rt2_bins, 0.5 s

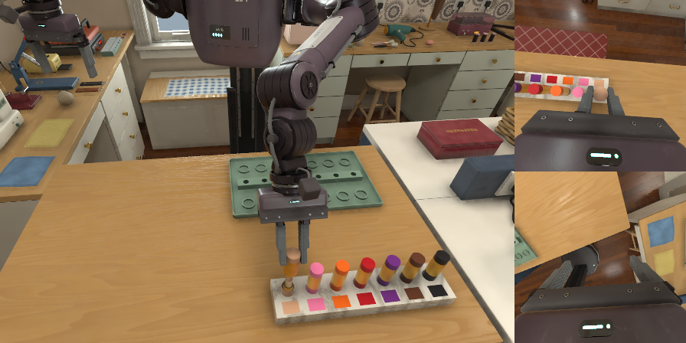R 445 -323 1183, 0 0 -100, 0 -100 0, 110. L 756 254 1032, 47 14 -87, 29 -96 0, 25. Base. Camera 1072 242 1500, -74 -13 -66, -18 98 1

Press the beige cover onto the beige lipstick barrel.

0 128 128 128 128 128 128 0 123 127 96 132 113 128 255 128 128 128
